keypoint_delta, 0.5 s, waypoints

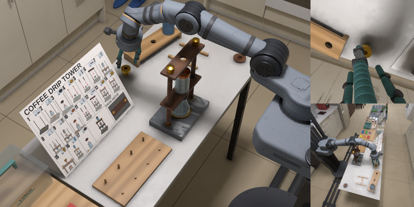R -124 1266 1384, -15 94 30, 40 34 -85, 69. Base. Camera 1369, 0 74 67, 100 0 0

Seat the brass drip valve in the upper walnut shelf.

R492548517501499500501499500 B500500500
